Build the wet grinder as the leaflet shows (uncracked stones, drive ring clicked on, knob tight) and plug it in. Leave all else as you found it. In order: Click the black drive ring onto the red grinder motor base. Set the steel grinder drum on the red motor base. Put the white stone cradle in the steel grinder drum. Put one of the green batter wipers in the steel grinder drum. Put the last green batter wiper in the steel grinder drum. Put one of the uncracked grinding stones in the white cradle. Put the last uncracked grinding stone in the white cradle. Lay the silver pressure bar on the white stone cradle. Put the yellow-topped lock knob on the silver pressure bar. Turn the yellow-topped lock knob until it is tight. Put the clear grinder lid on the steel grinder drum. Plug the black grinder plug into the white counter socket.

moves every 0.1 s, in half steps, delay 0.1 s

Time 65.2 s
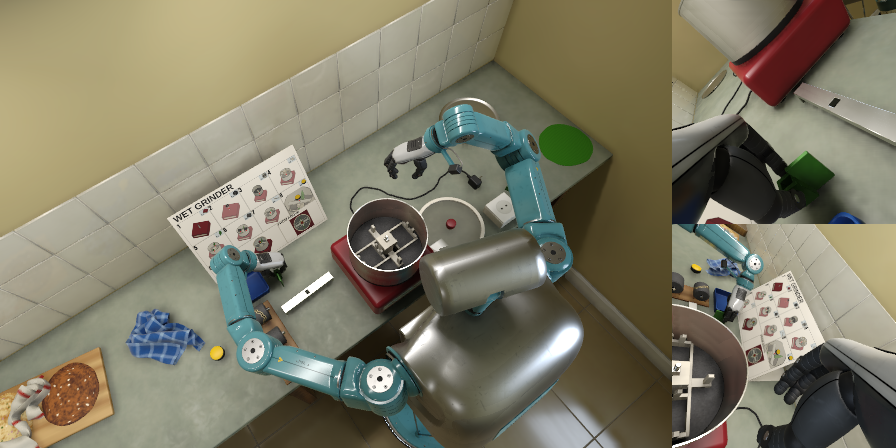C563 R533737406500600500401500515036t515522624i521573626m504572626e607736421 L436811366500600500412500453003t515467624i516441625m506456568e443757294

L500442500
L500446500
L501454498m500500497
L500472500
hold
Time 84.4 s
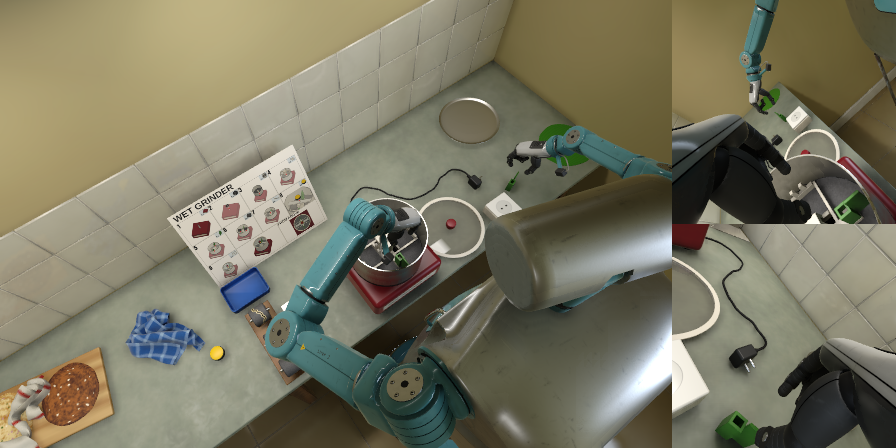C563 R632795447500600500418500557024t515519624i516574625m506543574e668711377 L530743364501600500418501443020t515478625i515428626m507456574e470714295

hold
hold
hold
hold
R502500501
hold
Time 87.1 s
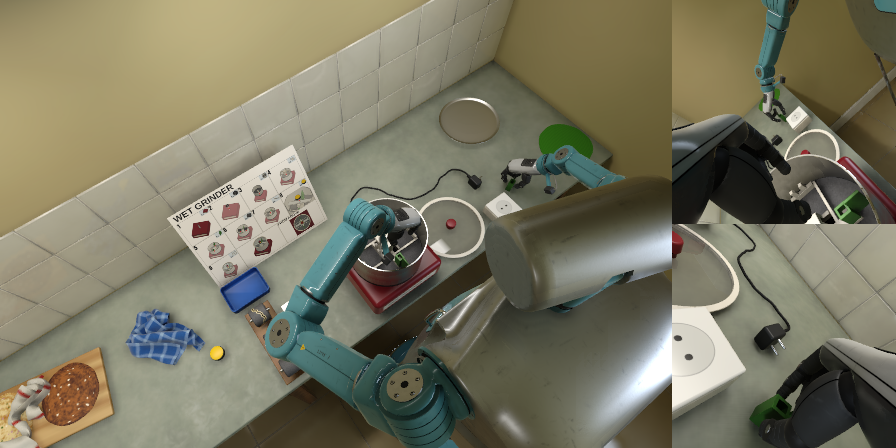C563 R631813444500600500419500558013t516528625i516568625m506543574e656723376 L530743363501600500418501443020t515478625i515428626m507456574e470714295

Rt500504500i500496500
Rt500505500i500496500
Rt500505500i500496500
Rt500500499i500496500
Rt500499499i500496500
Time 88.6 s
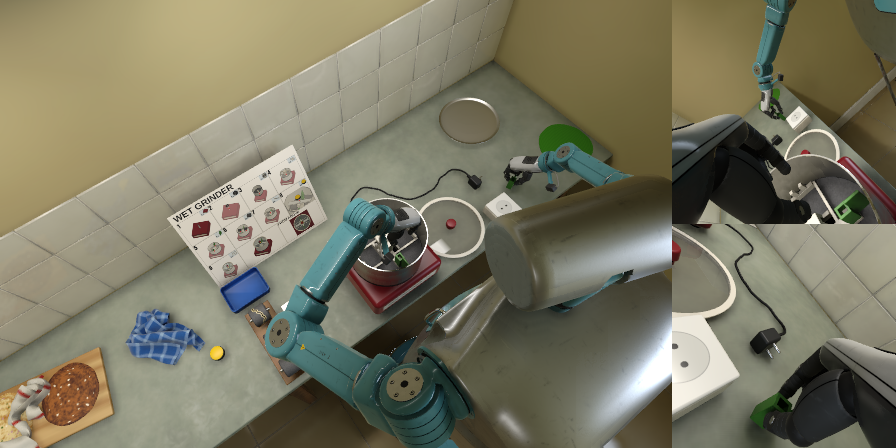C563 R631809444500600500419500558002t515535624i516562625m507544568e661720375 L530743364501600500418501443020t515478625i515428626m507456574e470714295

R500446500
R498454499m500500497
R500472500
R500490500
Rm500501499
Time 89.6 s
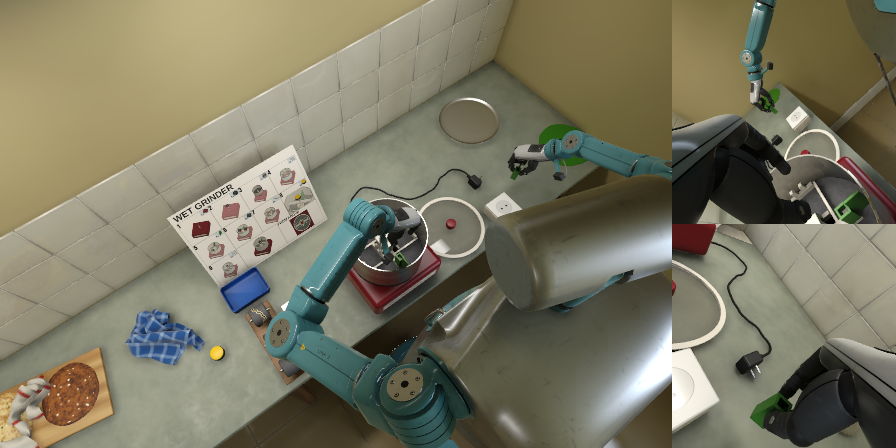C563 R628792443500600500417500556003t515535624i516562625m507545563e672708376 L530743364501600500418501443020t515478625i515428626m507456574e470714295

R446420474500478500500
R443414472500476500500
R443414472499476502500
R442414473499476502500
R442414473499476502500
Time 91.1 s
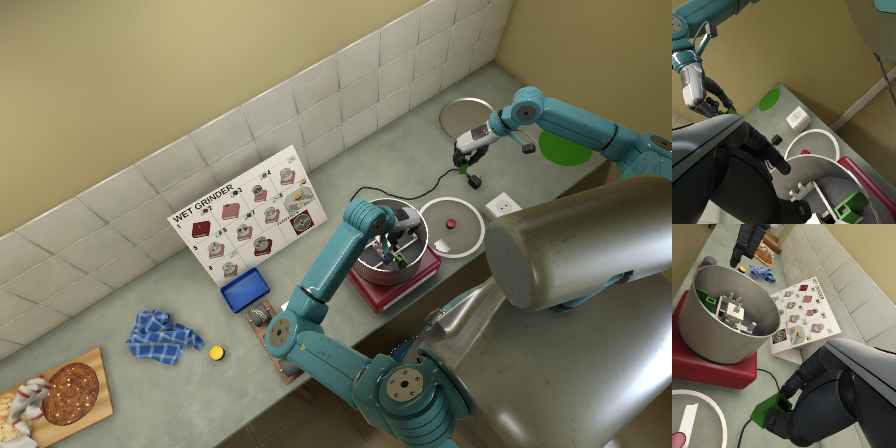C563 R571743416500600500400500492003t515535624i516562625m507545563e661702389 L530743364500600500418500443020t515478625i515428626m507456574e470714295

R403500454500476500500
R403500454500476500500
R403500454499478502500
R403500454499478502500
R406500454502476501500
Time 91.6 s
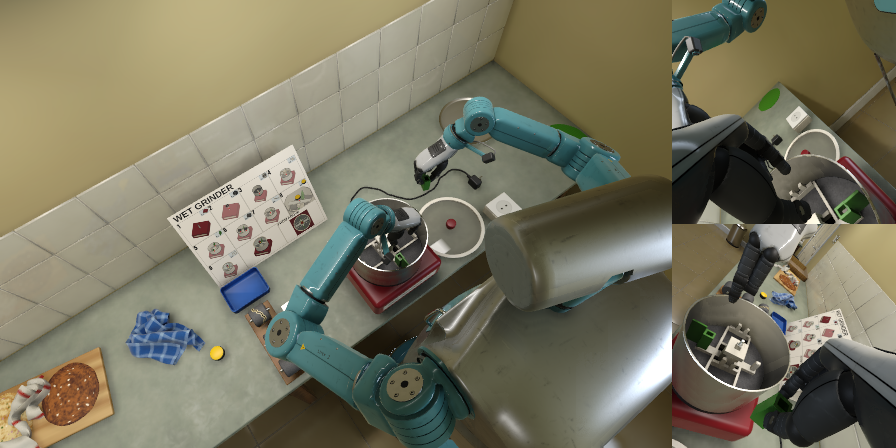C563 R545743404500600500405500470003t515535624i516562625m507545563e636712395 L530743364500600500418500443020t515478625i515428626m507456574e470714295

R404500453502476501500
R403500454502478501500
R405502456500478500500
R416516460500476500500
R434534467500476503500
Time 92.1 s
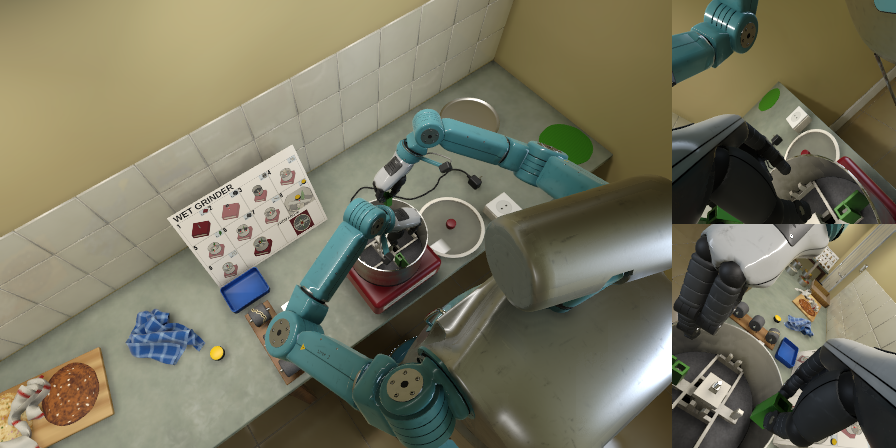C563 R519744392500600500413501450003t515536624i516562625m507545563e608713395 L530743364500600500418500443020t515478625i515428626m507456574e470714295

R461550481500482503500
R487558494500490500500
R500560500
R503556500
R502554501
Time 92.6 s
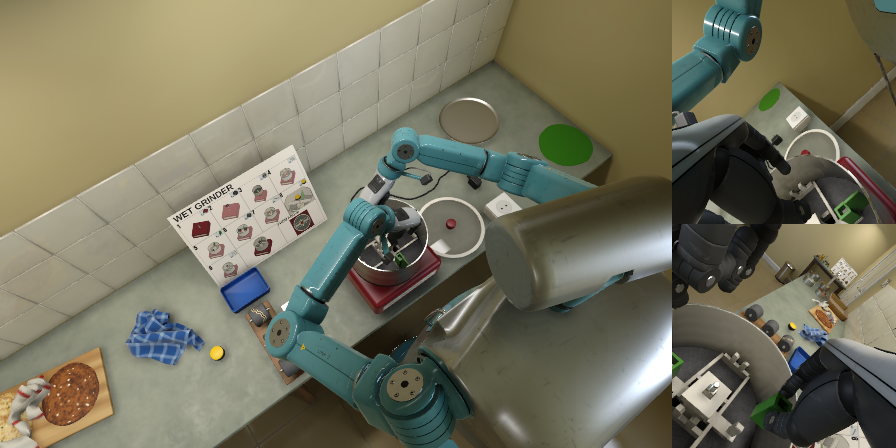C563 R512758389500600500420500440003t515536624i516562625m507545563e598716390 L530743364501600500418501443020t515478625i515428626m507456574e470714295

R500548500
R500528500
R500510500
hold
hold
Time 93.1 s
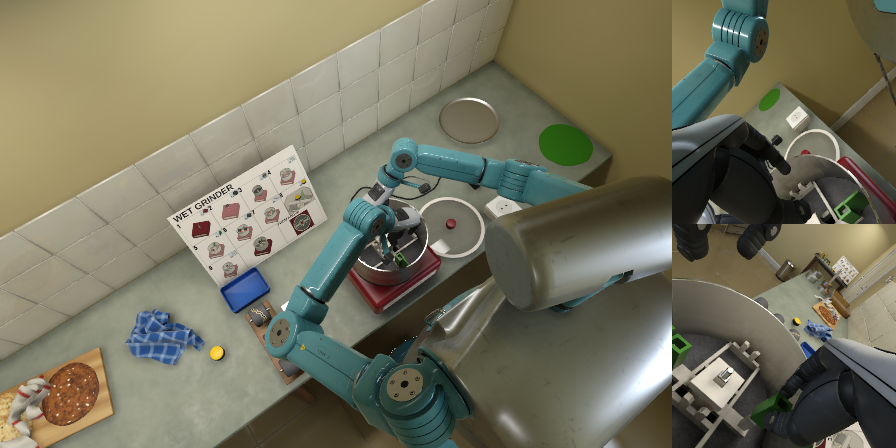C563 R512766389500600500420500440003t515536624i516562625m507545563e598719387 L530743364501600500418501443020t515478625i515428626m507456574e470714295

R500502500502502501500
R500506500
R501512498
R500516500
R500518500
R500518500
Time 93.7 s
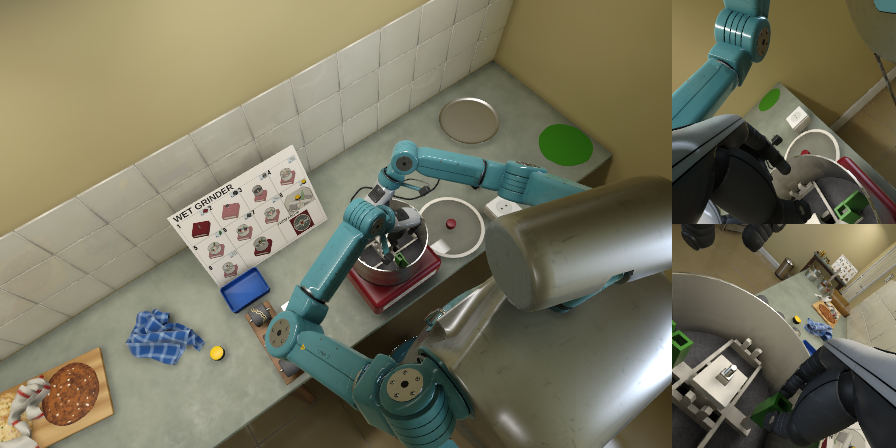C563 R512768388499600501419500441003t515536624i516562625m507545563e599720387 L530743364501600500418501443020t515478625i515428626m507456574e470714295

R500512500
hold
hold
hold
R500508500
R500516500
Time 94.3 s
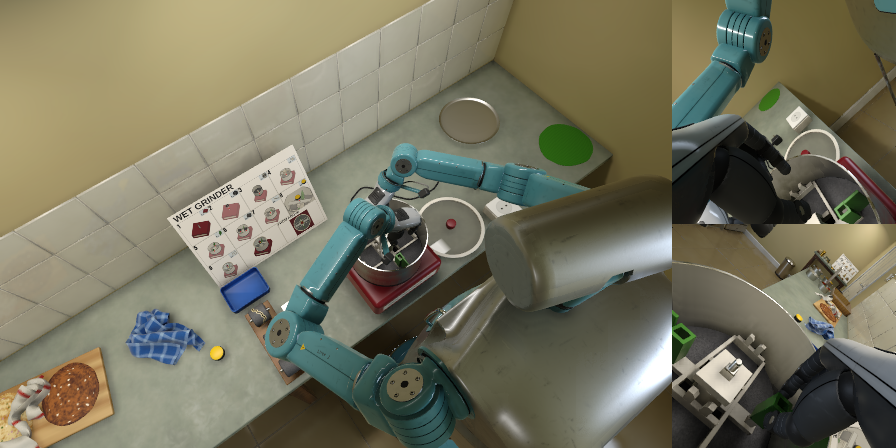C563 R512771389499600501419500441003t515536624i516562625m507545563e598721386 L530743364501600500418501443020t515478625i515428626m507456574e470714295

R500518500
R500518500
R500520500
R500518500t501512497i502488497
R500510500t500504499i500496499
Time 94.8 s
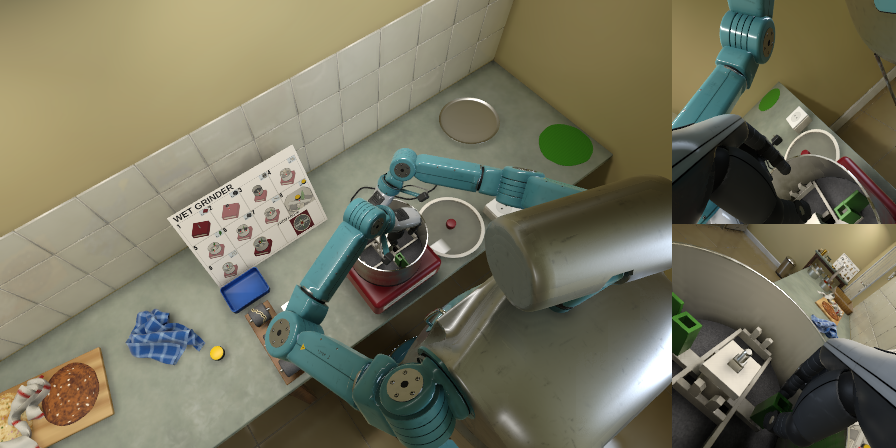C563 R512776388500600501419500441003t515536624i516562625m507545563e598722385 L530743364501600500418501443020t515478625i515428626m507456574e470714295

Rt500499500i500501500
Rt500499500
Rt500498500i500502500
Rt500498500i500502500
Rt500493500i500506500m500500502
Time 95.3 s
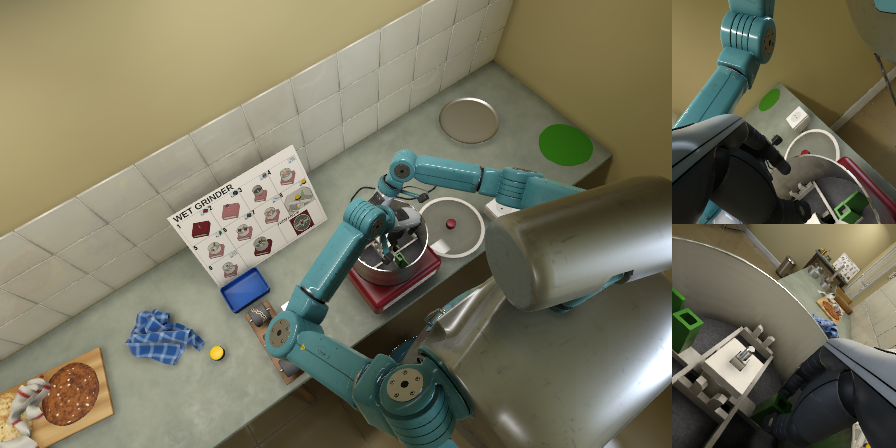C563 R512777388499600501419500441007t515533624i515564626m507545563e598722384 L530743364501600500418501443020t515478625i515428626m507456574e470714295

Rt500490500i500507500
Ri500505500m500498507
Rm500498508
Rm500499507
Rm499501505
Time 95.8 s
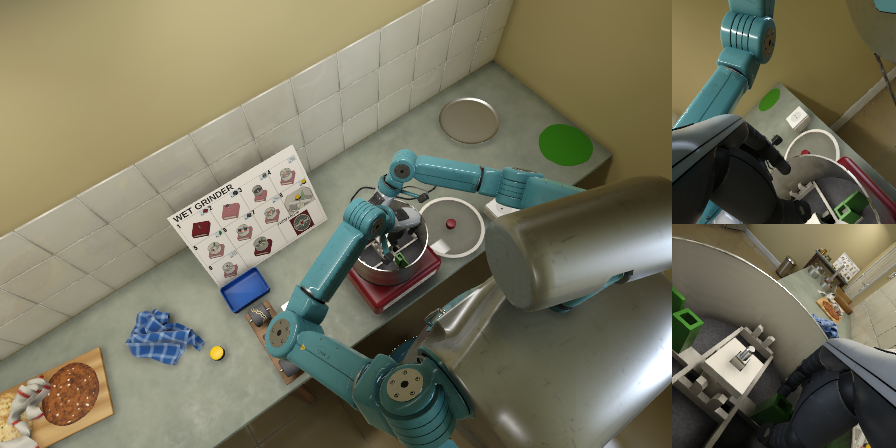C563 R512777388500600501419500441019t515523624i515571626m507543571e598722384 L530743364501600500418501443020t515478625i515428626m507456574e470714295

hold
hold
Lt500501500i500499500m499500501
Lt500508501i501490501m499501510
Lt500520501i502481501m498486534
Lt500528499i502472499m498463546
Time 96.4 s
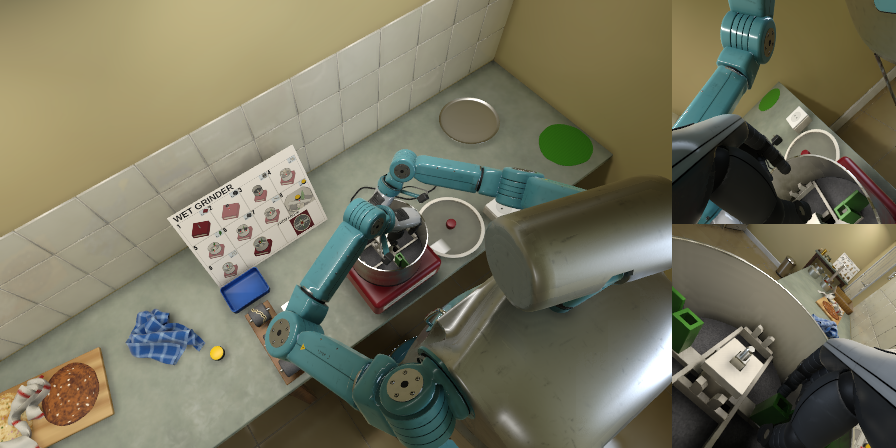C563 R512777388499600501419500441020t515523624i515571626m506544574e598722384 L530743364501600500418501443023t515480625i515426626m506457577e470714295

Rm501500501 Lt500526498i504477498m498442538
Lt500517497i504485497m500457517
Lm500474502
Lm500487499
hold
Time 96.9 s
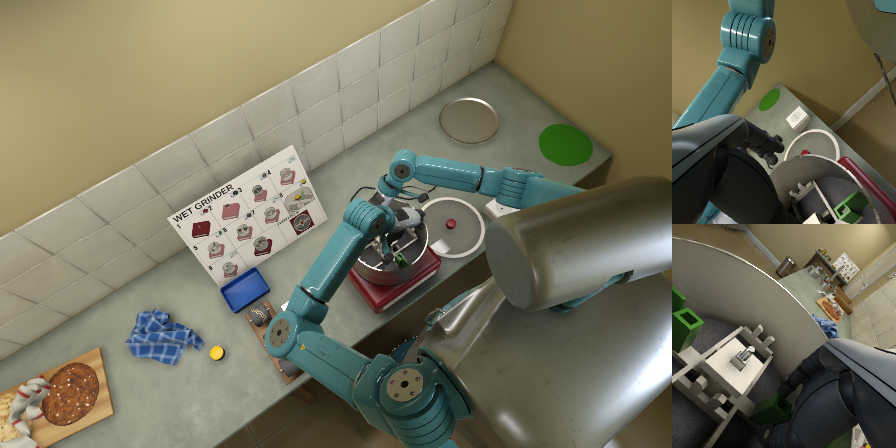C563 R512777389499600501419500441020t515523624i515571626m507543574e598722384 L530743364501600500418501443096t515511623i520397625m504402625e470714295

hold
Rm499500501
Le515520497
Le537544496
Le551554495
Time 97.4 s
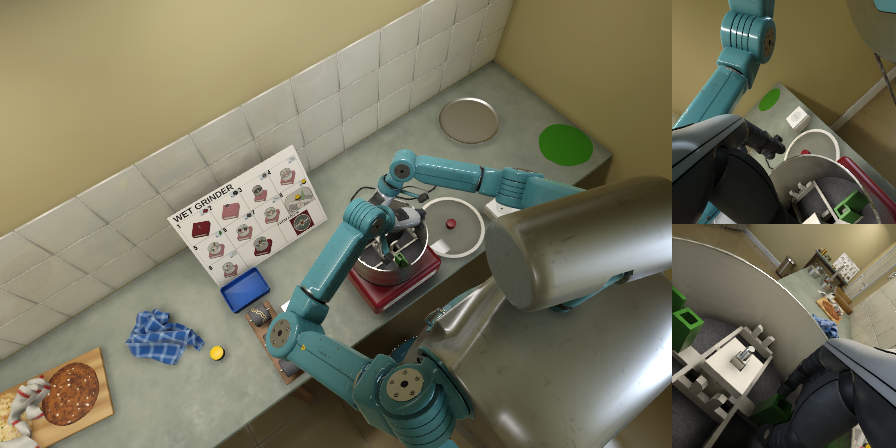C563 R512777389499600501419500441020t515523624i515571626m506543575e598722384 L530743364501600500418501443096t515512623i521398626m504394625e471715295

Rm500501500 Le557552497
L500500500500500500500e561550501
Le566546502
Le552532503
hold
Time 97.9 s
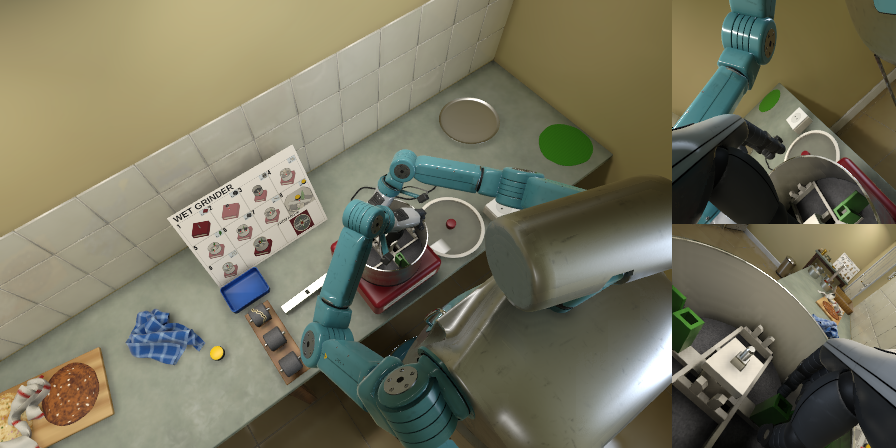C563 R512777388500600501419500441020t515523624i515571626m506544575e598722384 L530743363502600500418501443096t515512623i521398626m504394625e487729294

hold
hold
Rm500499500
hold
R500488500 L489500491500496500500t500489502i501502500m500506501
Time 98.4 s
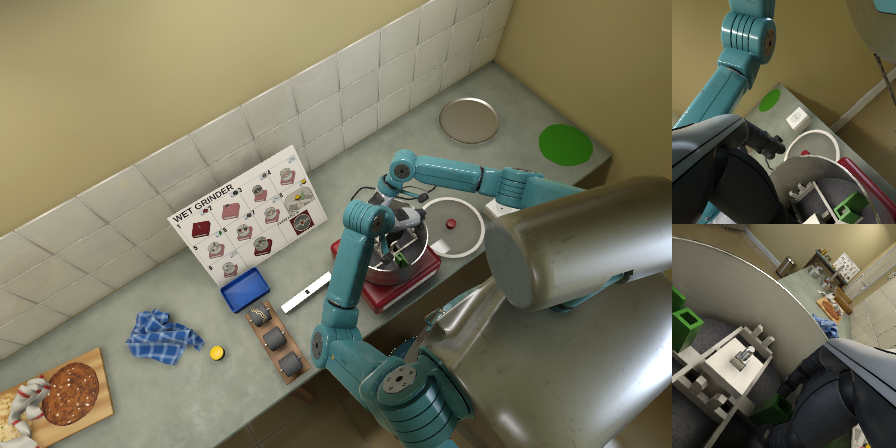C563 R512777388499600501419500441020t515523624i515571626m506544575e598722384 L530743363501600500418501443096t515512623i521398626m504394625e490731294

R500458500m500500499 L466502472500484500500i501508500m500512501e462496461
R500432500 L444502452500474500500i500508499m500513500e449498433
R500420500 L430500438500468500500t500495500i500506499m500510500e459504415
R504422514500508500500 L423500432498464499500t500496500i500500499m500504500
R513432541498520499500m500500501 L421500433498462499500t500497500i500502500m500503500
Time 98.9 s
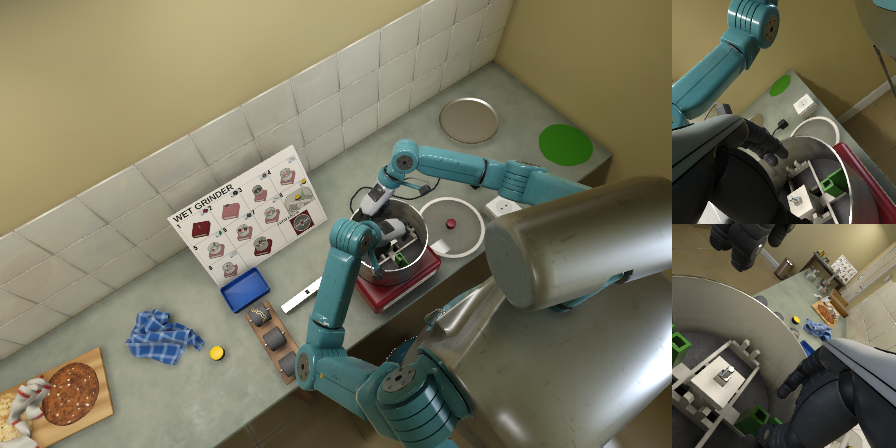C563 R512764389499600501419500441020t515523624i515571626m506543574e599719388 L519743354501600501429501430078t515501625i521408626m504407625e481731281

R518450566498534499500 L421502433499462502500m500501500
R524472584498546499500e537482525 L421504433499462502500t500494500i500505500m500503499
R525504587500550500500 L421510433499462502500t500499500i500501500m500501500
R522544577500550500500 L423520432500462500500t500494500i500504500m500502500e506484391
R518572566499550502500 L427534435500460500500t500501500i500498500m500499500e519484394
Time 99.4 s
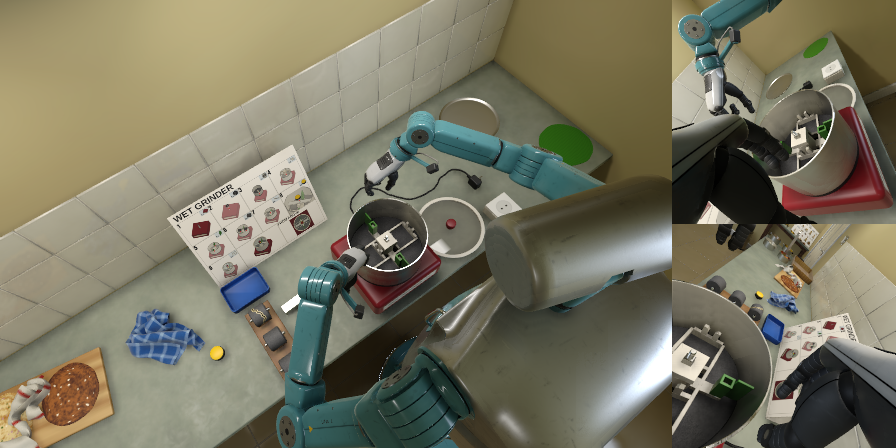C563 R517754406500600501404500471020t515523624i515571626m506543575e606714394 L497744336501600501458501409069t515496625i521412625m504410625e475729253

R516582559500548500500 L428548439497460500500m500499500e528484402
R515578551500542500500 L433560446499460502500e540488414
R511564540502534501500 L439568448499462502500e549496427
R507544526502522501500 L442574450499462502500
R504520511 L444576452499462502500
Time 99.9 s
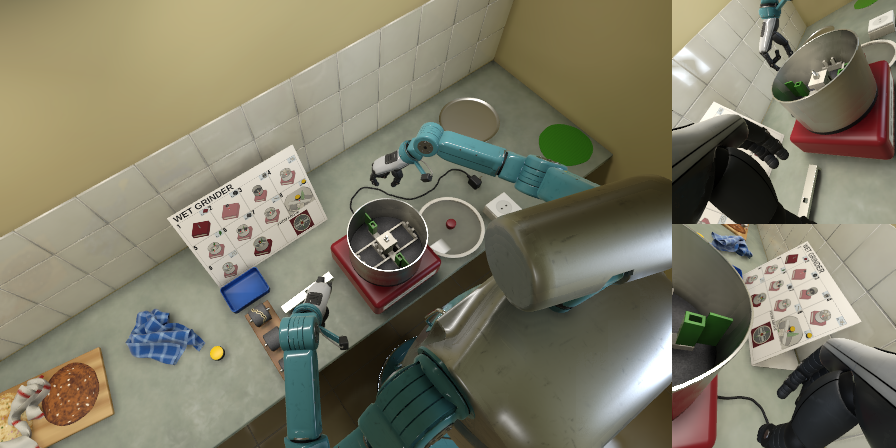C563 R522773421500600499401500511020t515523624i515571626m506543575e610720390 L479757320501600500494501400071t515496625i521410626m504410625e484726227

R502508501 L444576452499462502500
R500502500 L444576452499462502500
L445576453499462502500
L445576453499462502500
L445576453500464500500
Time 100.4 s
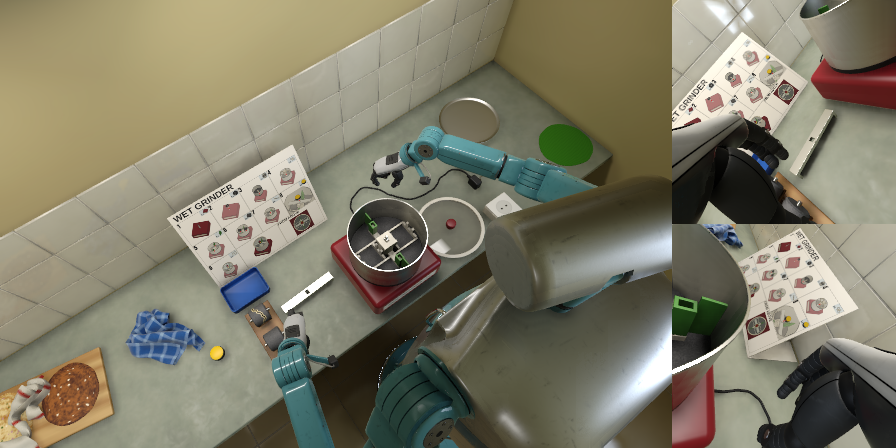C563 R522775423500600500401500515020t515523624i515571626m506543575e610721389 L463778307501600500529500404071t515496625i521410626m504410625e498727218

L447574454500464500500
L453564459499468502500
L466548469499476502500
L478530482499484502500
L491514492
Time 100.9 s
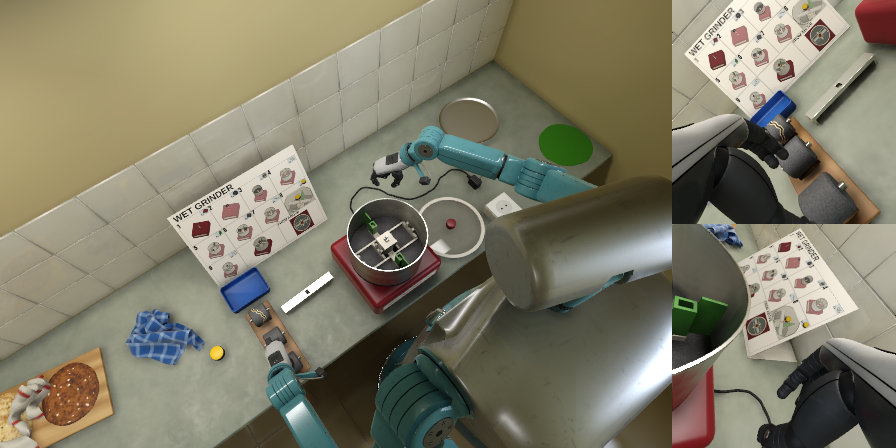C563 R522775423500600500401500515020t515523624i515571626m506543575e610721389 L450795296501600500556499417071t515496625i521410626m504410625e506732220

hold
hold
hold
hold
L510518510
L517534517
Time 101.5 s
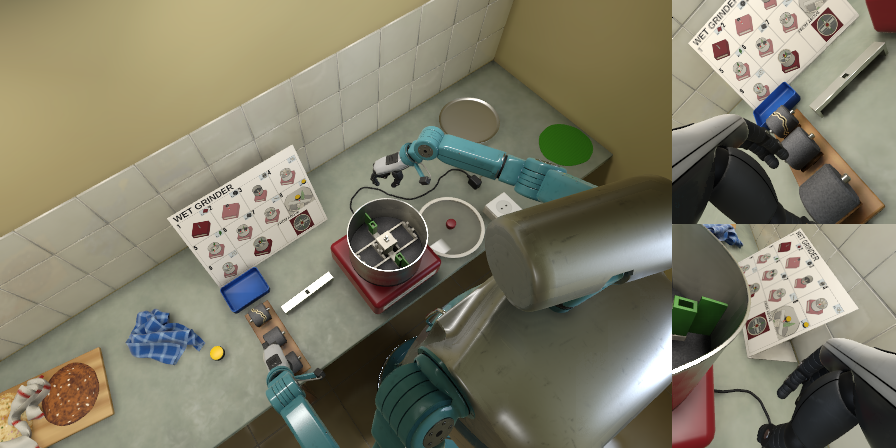C563 R522775423500600500401500515020t515523624i515571626m506543575e610721389 L449798295500600499559499419071t515496625i521410626m504410625e507732221

L516538513
L509536505
L502534501
L500534500e506508515
L500534500
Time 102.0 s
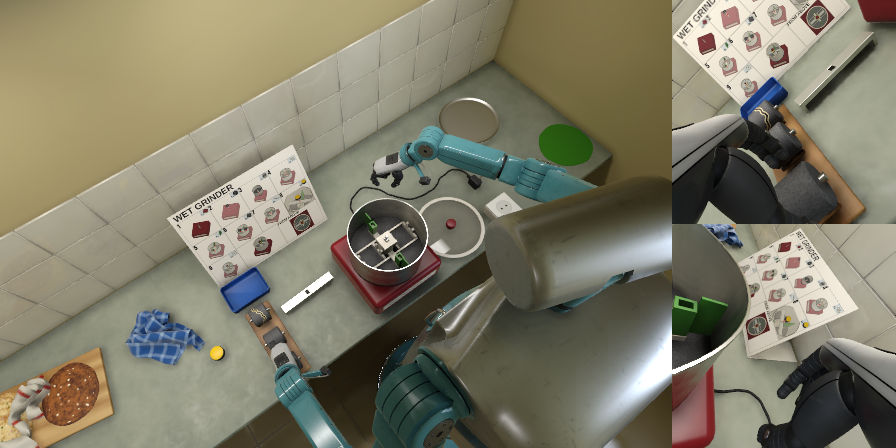C563 R522775423500600500401500515020t515523624i515571626m506543575e610721389 L452808297500600499559499419071t515496625i521410626m504410625e509736225

L500530500
L500518500
hold
hold
L500500500t500498500i500502500m500503500
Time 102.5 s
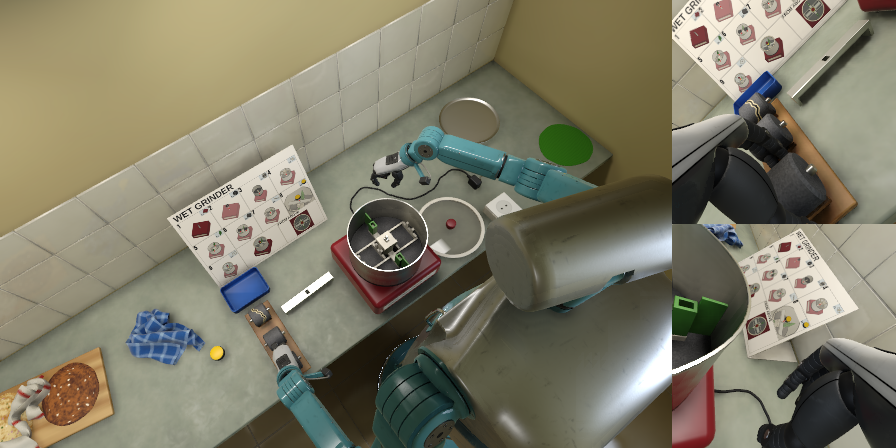C563 R522775423500600500401500515020t515523624i515571626m506543575e610721389 L452813297500600499559499419071t515496625i521410626m504410625e509737228

Lt500496500i500504500m500505500
Li500504500m500505500
Lt500496500i500504500m500505500
Lt500496500i500505500m500505500
Lm500505500
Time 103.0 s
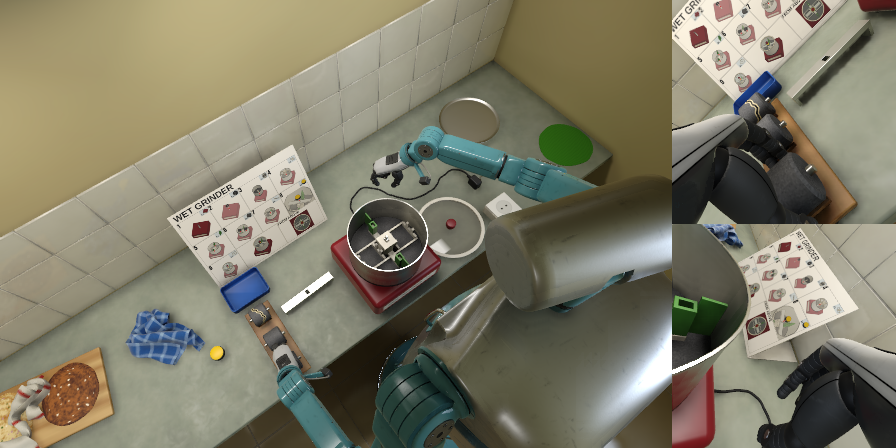C563 R522775423500600500401500515020t515523624i515571626m506543575e610721389 L452813297500600499559499419061t515492625i521415625m504416625e509737228

Lt500497500i500505500m500505500
Lt500496500i500505500m500505500
Li500505500m500501500
Lt500501500i500505500m500499500
Lt500496500i500503500m500502500
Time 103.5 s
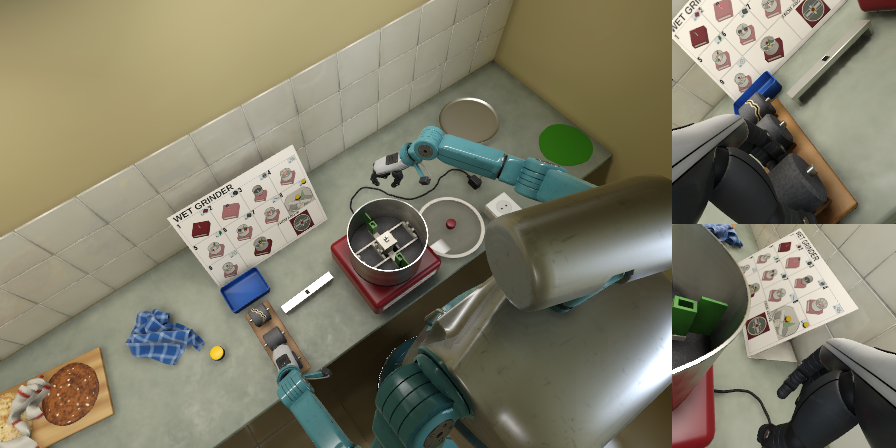C563 R522775423500600500401500515020t515523624i515571626m506543575e610721389 L452813297500600499559499419053t515489625i521421626m504421625e509737228

Lt501485499i500508499m500506499
Lt502474496i500514497m500509498
Lt502473495i500517497m500509498
Lt502473494i499518496m500511497
hold
L500496500
L500478500
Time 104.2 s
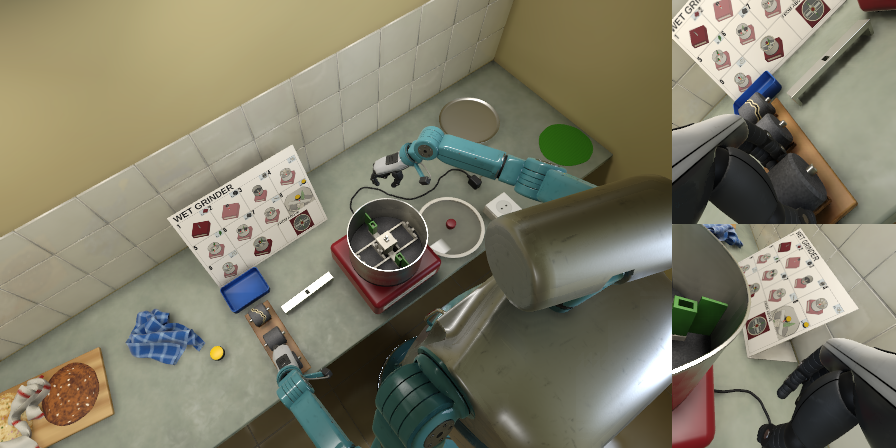C563 R522775423500600500401500515020t515523624i515571626m506543575e610721389 L452813297500600499559499419049t515487624i521422625m504422625e509737228

L499458502
L500446500
L500442500
L500446500
L499454502
